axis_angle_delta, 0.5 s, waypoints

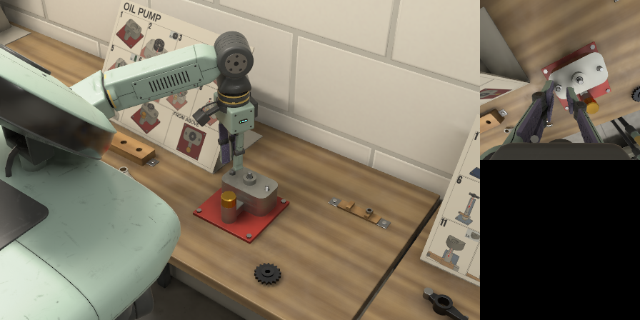R 665 84 103, 0 0 -100, -46 -89 0, 23. Base. Camera -171 -540 914, 64 46 -62, 59 -81 0

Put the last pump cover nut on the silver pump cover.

position: 2.9 -7.1 2.4; rotation: 0.00 0.00 1.00 54.2; gripper: 2.2
base: 0.0 0.0 0.0
